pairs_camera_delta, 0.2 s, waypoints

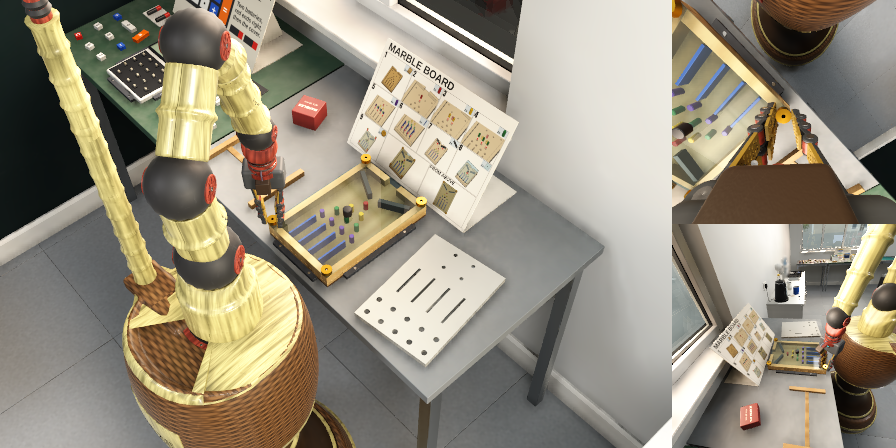R -152 -19 1885, 5 63 77, -100 3 4, 23. Camera 1499, -5 -64 -77

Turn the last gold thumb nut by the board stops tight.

position x=+1 y=+0 z=+0 rotation rx=-0.1 ry=-0.3 rz=-0.4 grip=+10
